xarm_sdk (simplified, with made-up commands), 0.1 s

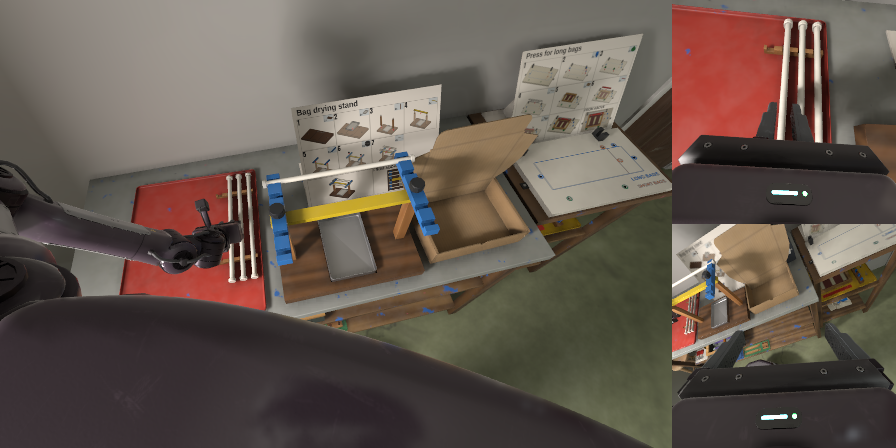R 319 -525 404, 65 42 -64, 33 -91 -26, 110. L 431 440 56, 62 33 -71, 47 -88 0, 19. Base. Head 17 60. Camera 116 19 806, 47 15 -87, 30 -96 0
right.set_servo_cartesian([319.3, -524.8, 404.2, -157.9, -46.4, 3.6])
right.set_gripper_position(850)
left.set_servo_cartesian([430.9, 439.8, 56.4, -179.8, -45.0, 28.0])
left.set_gripper_position(146)
base.move(0.0, 0.0, 0.0)
head.move(17.2, 60.2)

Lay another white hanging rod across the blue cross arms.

right.set_servo_cartesian([319.9, -524.6, 404.1, -157.9, -46.4, 3.7])
left.set_servo_cartesian([440.3, 445.6, 40.7, -179.8, -44.9, 28.0])
left.set_gripper_position(161)
